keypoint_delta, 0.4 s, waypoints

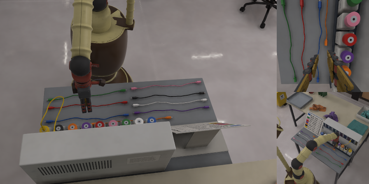R -162 1032 617, 0 100 -5, 22 -5 -97, 27. Base. Camera 1904, 7 82 57, 100 -8 0

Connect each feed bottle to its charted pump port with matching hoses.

R530588483503501501495501499 B500500500
